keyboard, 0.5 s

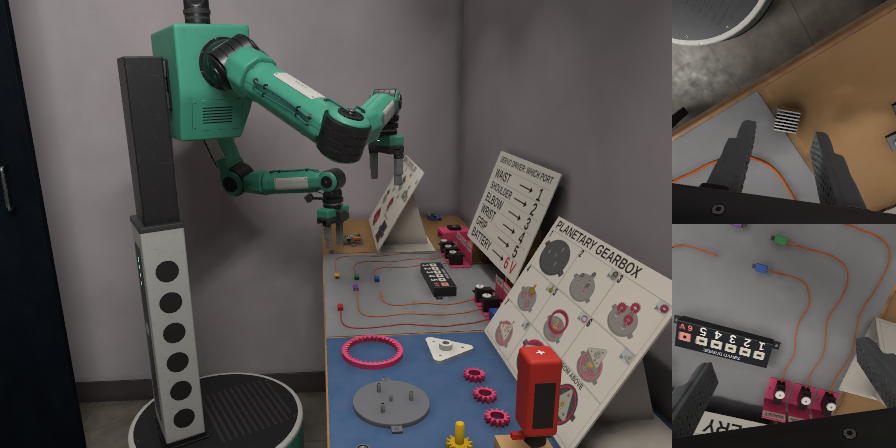R 132 275 1508, 0 100 0, -47 0 88, 110. L -22 523 1713, 0 100 0, 63 0 77, 44. Base. Camera 563, -1 26 97, 100 3 0

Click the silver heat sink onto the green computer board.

L> a2 f10 w4 e1
